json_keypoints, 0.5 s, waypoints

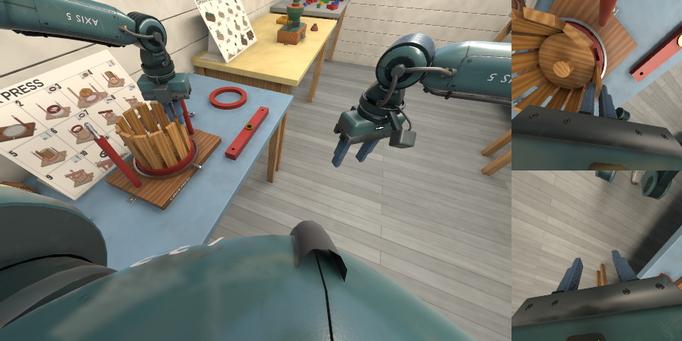R 447 -120 899, 0 1 -100, -49 87 0, 54. L 492 350 894, -1 1 -100, 33 -94 -1, 9. Base. Head 14 51. Camera 103 19 1220, 61 16 -77, 25 -97 0
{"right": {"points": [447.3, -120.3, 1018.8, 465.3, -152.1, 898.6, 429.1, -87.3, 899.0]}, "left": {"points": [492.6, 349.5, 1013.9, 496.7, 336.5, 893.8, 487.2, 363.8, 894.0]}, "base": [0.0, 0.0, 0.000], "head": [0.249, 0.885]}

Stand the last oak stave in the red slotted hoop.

{"right": {"points": [447.5, -120.2, 1018.8, 465.5, -152.0, 898.6, 429.3, -87.2, 899.0]}, "left": {"points": [491.2, 351.5, 1037.2, 498.0, 330.2, 917.1, 482.8, 373.5, 917.4]}, "base": [-0.1, 0.0, 0.000], "head": [0.247, 0.885]}
